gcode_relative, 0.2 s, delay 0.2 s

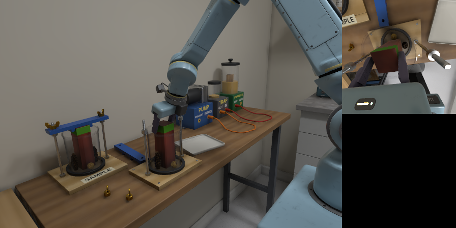R 552 72 158, 36 0 -93, 1 -100 0, 58. Base. Camera 32 588 406, 67 -68 -28, -72 -69 -4

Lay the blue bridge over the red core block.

G91 G1 X-0.3 Y-1.1 Z-0.1
